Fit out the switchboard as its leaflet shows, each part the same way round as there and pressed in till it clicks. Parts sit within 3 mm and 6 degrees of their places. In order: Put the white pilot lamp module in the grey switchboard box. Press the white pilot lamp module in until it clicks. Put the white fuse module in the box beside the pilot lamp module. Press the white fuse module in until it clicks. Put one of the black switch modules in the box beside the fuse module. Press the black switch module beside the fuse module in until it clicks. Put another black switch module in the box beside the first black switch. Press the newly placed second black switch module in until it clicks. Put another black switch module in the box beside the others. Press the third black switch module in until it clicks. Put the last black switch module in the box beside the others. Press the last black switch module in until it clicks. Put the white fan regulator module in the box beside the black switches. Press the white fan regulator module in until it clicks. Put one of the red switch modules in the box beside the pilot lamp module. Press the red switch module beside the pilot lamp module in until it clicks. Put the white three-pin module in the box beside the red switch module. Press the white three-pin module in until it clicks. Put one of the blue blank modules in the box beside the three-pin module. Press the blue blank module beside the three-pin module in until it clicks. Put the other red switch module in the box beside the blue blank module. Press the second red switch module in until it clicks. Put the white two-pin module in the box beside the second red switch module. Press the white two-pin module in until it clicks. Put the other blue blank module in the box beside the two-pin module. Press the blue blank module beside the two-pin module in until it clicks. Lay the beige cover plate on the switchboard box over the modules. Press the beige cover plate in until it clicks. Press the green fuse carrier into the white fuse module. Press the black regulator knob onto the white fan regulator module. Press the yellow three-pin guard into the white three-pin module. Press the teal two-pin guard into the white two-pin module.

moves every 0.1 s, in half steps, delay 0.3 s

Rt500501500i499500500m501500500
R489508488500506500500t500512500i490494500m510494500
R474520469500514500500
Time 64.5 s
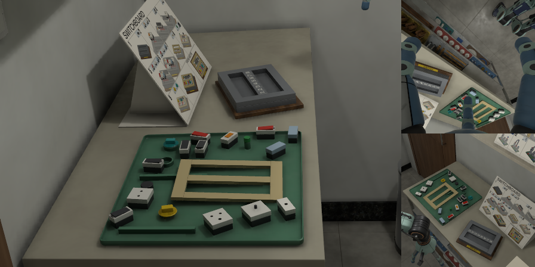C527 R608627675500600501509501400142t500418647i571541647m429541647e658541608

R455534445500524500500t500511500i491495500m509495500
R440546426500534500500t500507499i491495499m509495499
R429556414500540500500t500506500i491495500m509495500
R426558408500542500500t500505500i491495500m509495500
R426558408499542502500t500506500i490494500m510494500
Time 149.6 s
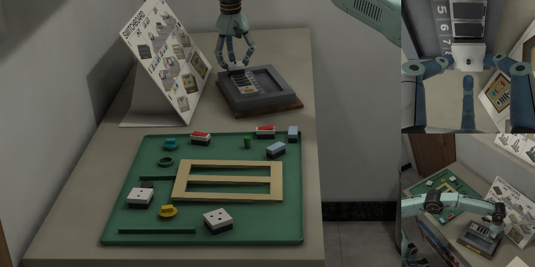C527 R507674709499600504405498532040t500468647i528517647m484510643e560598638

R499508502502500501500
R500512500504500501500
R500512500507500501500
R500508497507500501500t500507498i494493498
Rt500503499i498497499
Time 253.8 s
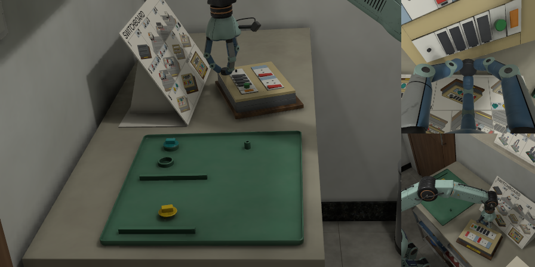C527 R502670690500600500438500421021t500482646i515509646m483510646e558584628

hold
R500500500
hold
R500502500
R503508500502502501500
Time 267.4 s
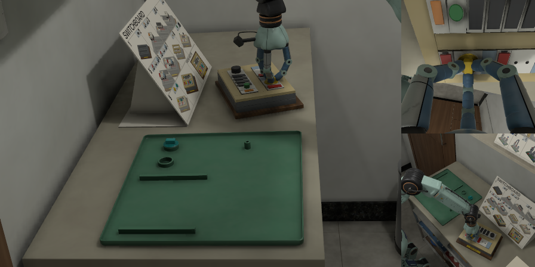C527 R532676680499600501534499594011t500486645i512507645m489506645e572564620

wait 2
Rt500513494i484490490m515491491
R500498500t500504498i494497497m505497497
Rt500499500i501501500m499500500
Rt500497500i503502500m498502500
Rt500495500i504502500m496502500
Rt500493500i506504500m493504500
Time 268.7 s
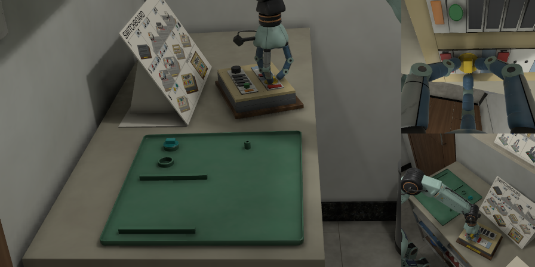C527 R532676680499600501534499594027t500478646i518511646m482510646e572564620

R492454493t500498500i501501500m499501500
R464456468500504500500
R431472439500508500500
R413486423498510499500m499500500
R408494419498512499500
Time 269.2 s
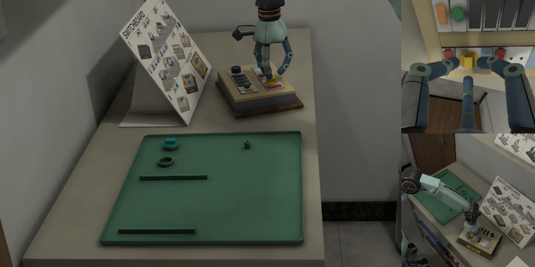C527 R531670679499600501534499594031t500476647i521512647m480512646e573561618

R410500418500512500500
R408500417499512502500
R408500417497512500500
R410500418498510499500
R408502417500510500500
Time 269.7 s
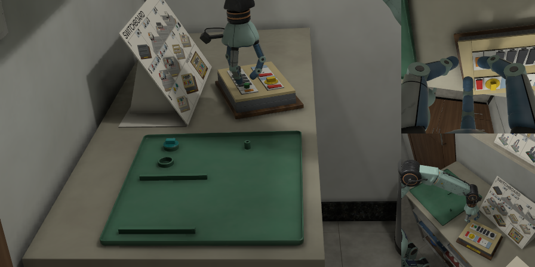C527 R509666659500600501543499590034t500475647i521513647m478512646e565561608

R408502417499512502500
R410506418499512502500
R411512419500510500500
R419526426500510500500
R428540437499508502500
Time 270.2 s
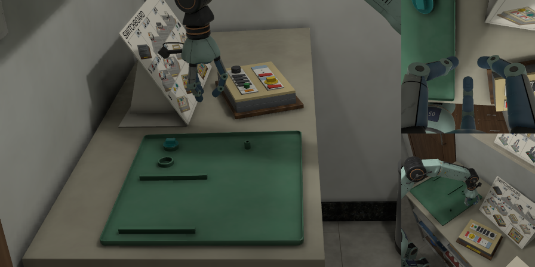C527 R483666636501600500553499585034t500475647i521513647m478512646e553568600

R453546459499506502500
R479544481
R494526495
R500508500
hold
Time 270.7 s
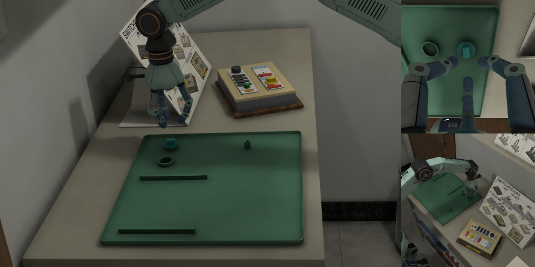C527 R463674618501600500560499580034t500475647i521513647m478512646e540582594

hold
R503510503499498502500
R506520505499494502500
R506526505
R503528503502498501500
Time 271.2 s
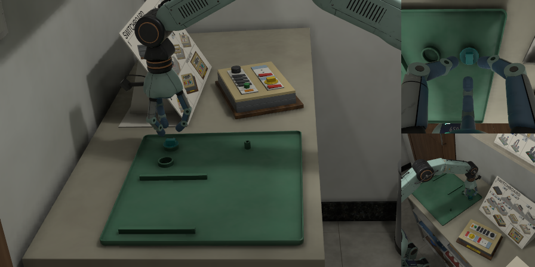C527 R462678617501600500560500580034t500475647i521513647m478512646e539583594

R503526500
R501522498500498500500t500506500i495497500m505497500
R500514500t500512500i490494500m510494500
Rt500512500i490494500
Rt500502499i497498499m503499499
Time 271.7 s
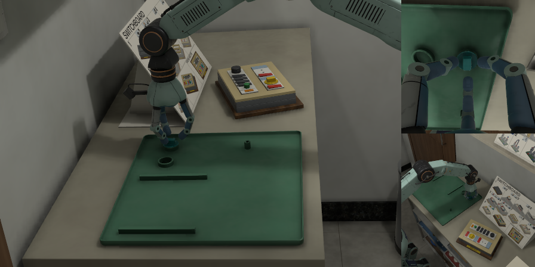C527 R464684618500600500558500582034t500475647i521513647m478512646e539585594

R500496500t500505497i492495495m507496496
R500476500
R502450504t500506498i492495496m508496497
R519432524500498500500t500506498i493496497m507496497
R536426550500496500500t500507498i492495497m507496497
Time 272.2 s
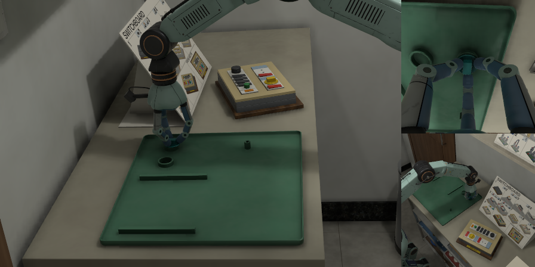C527 R464686618500600500557500582019t500483646i515509647m485509646e538586594

R554444575500494500500t500507497i491495496m508495496
R568470589500490500500t500508496i490494495m509494495
R573486596501490498500t500509496i489493494m510494495
R574494597501490498500t500510495i488493493m511493494
R573498596500490500500
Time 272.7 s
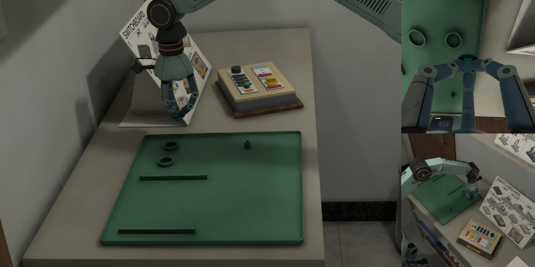C527 R471670628499600500555500584013t500485646i512507646m487507645e546575597

R573500599500490500500t500511495i487491492m512492493
R574500600501490498500t500512494i486491491m513492492
R573500596501490498500
R574500597501490498500
R574500597501490498500
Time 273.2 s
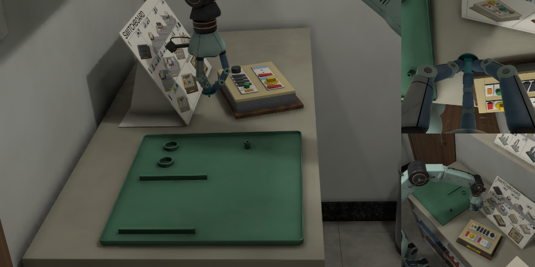C527 R491668655499600500546500589012t500485646i512507646m488507645e556569609

R573500596501492498500
R571502595501492498500t500513493i485490490m514491491
R570506593501490498500t500512494i486491492m513492493
R563508585502490501500
R546514562502494501500t500513493i485490491m514491492
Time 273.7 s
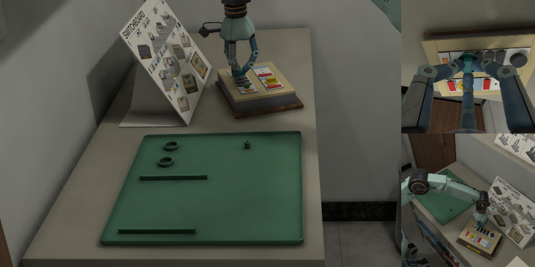C527 R512668682500600500538500593012t500485646i512507645m488507645e564571621

R529520539t500512494i486490492m513492493
R511514518501498498500m513492492
hold
hold
R503504500501496498500i486490491
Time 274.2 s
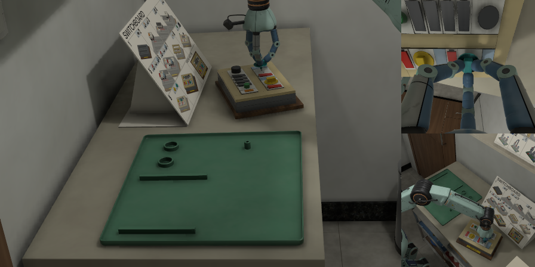C527 R527671701499600501532500595012t500486646i512507645m488507645e570577632

R504508501501494498500
R504508501
R503506500
R500506500
R500506500
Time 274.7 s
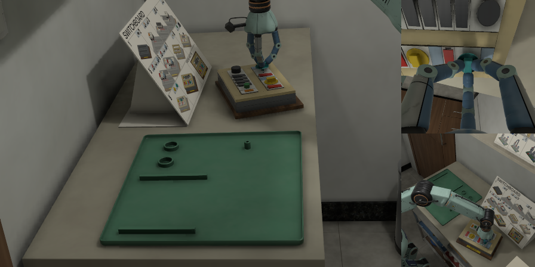C527 R527673702501600501529499596012t500485646i512507646m489507645e569577633

R500506500t500513493i485490490m513491492
R500506500m511491493
Rt500515492i483488489m514490491
R500506500t500517491i481487487m516489489
Rt500518490i480486486m517489488
hold
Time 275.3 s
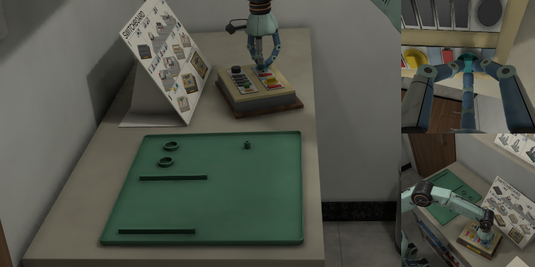C527 R528674702501600502528498596011t500486645i512507645m489506645e569578633

R500504500m516489489
R500500500
R500496500
R501492498t500515492i484487489m513491492
R503492497503502500500t500512494i488489492m509493495
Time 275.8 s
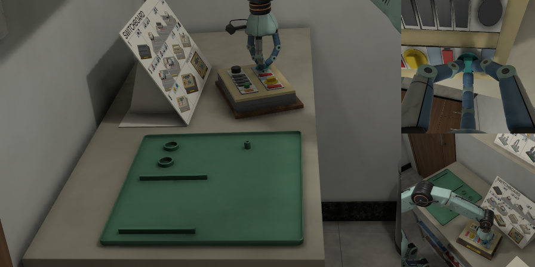C527 R528674702501600502528498596010t500486645i511507645m490506644e569578633

R501498498
R500504500i487489491
R499506502m510492494
R500506500
R500506500
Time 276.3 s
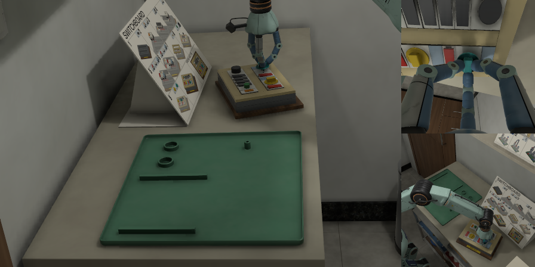C527 R528672702501600503529497596011t500485646i512507645m489506645e570576632

hold
R500504500t501515492i485487489m512491492
Rt501517491i483486488m514490491
Rt501518490i481485486m516489489
hold
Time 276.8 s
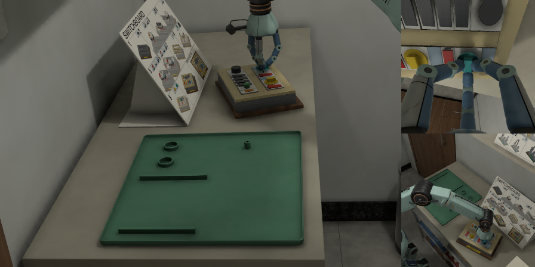C527 R528674702501600503529497596011t500485646i512507645m489506645e569577632

hold
R500506500
R500512500
R500516500
R500520500
R500522500
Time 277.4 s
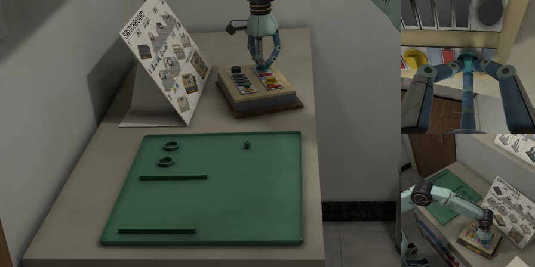C527 R528674702501600503529497596010t500486646i512507645m490506644e569577632

R500524500
R500520500t501518490i482484486m515490490
hold
R500510500t500516491i479488486m518489487
R500500500
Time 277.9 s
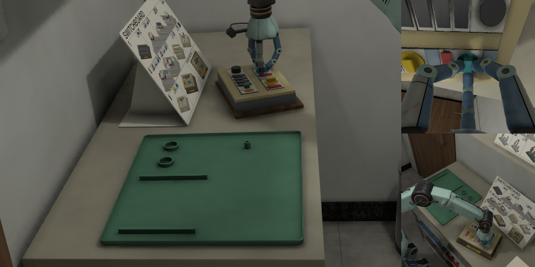C527 R528676702500600503529497596010t500486645i511507645m490506644e569578633

R500494500
R500492500
R500492500t500511494i486490491m512492492
Rt500513494i484489490m514491491
Rt500515492i482488487m516490489
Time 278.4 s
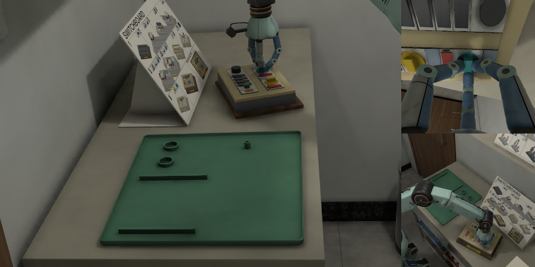C527 R528676702501600502529498596010t500486645i511507645m490506644e569578633

Rt500517491i479487485m518489487
Rt500513493i484490490m514492491
R500496500t500504498i494496497m505497497
R500498500t500499500i501501500m499501500
Rt500497500i503502500m497502500
Rt500495500i504502500m496502500
Rt500492500i508504500m492504501
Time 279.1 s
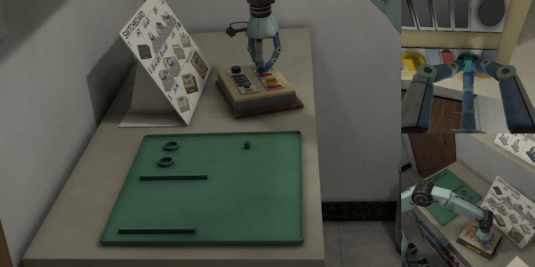C527 R528675702501600503529497596012t500485646i512507646m489506645e569578633

hold
Rt500496501i505502501
R501496498t500495501i506503501m493504501
R500472500t500484501i515509501m484509501
R500442497t500472500i524514500m475515501
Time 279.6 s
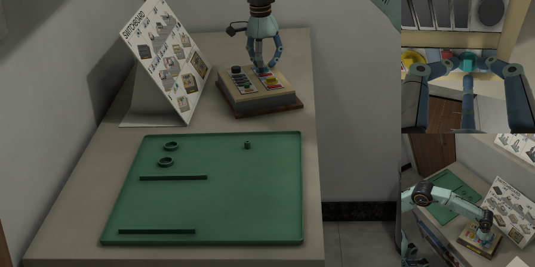C527 R528675702501600503529497596029t500476646i520512646m482510646e569578633

R508416488499500502500t500466500i530518500m469518500
R518400473
R531404453497500500500t500487499
R537418440496500499500
R533442447
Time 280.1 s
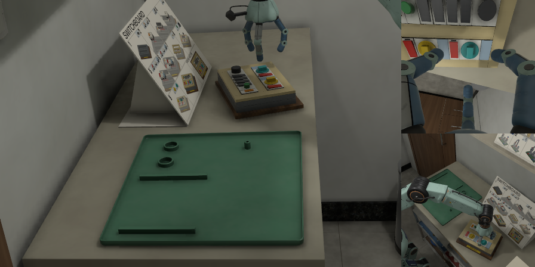C527 R529661700500600502529498596091t500445647i546527648m455526648e571572629

R526462462
R512482481
R502496494
R500502500
R500500500498500499500
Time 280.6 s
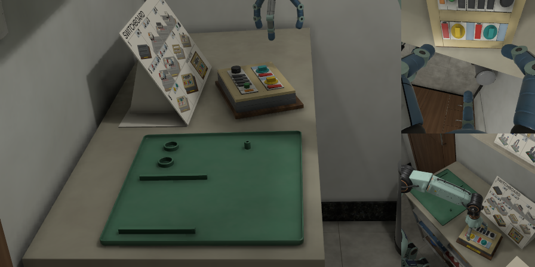C527 R537644687500600501529499596109t500437646i554532647m446531647e580556616

hold
hold
hold
hold
hold
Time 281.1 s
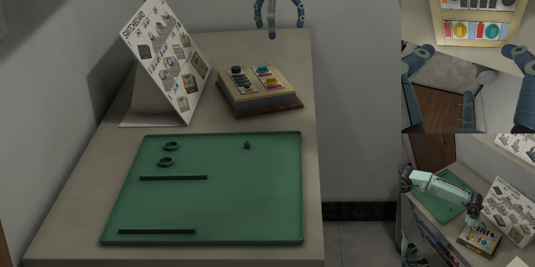C527 R537643687501600500529500596109t500437646i554532647m446531647e580556616

hold
hold
hold
hold
hold
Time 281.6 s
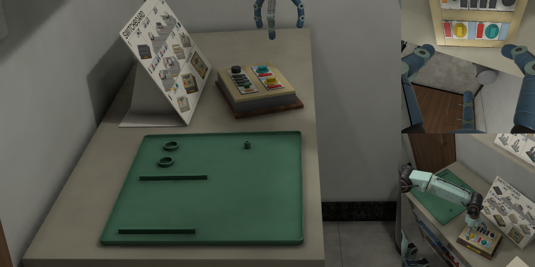C527 R537643687501600500529500596109t500437646i554532647m446531647e580556616

done
